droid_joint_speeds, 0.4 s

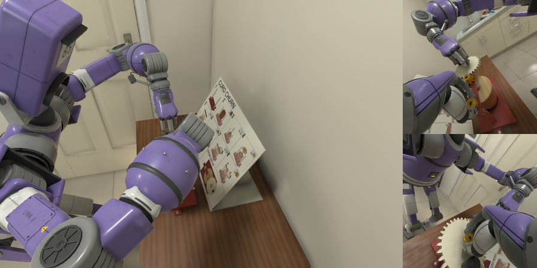R joints 148 50 -102 102 140 -78 -66, 435 -123 205, 0 -1 -100, -41 91 -1, 19, tips 15 28 124, 24 61 125, 5 63 125, -10 43 55. L joints 128 48 -75 117 107 -68 -9, 437 49 195, 0 0 -100, -18 98 0, 19, tips 16 -29 124, 24 -63 125, 5 -61 125, -10 -43 55. Torso joints 321. Base. Camera 430 -579 740, 15 72 -68, 98 -21 0

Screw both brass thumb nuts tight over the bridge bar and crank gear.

[0.37, 0.41, -0.19, 0.81, -1.10, 0.82, 2.48, 0.96, 0.000, 0.008, -0.005, -0.001, -0.005, -0.003, 0.000, -0.005, -0.003, 0.000, 0.000, 0.000, -0.14, -0.58, 0.12, -0.87, 0.71, -1.01, -2.04, 0.96, 0.001, -0.003, -0.003, -0.002, 0.004, -0.002, 0.000, 0.002, -0.002, 0.000, 0.000, 0.000, 0.003, 0.000, 0.000, 0.000]
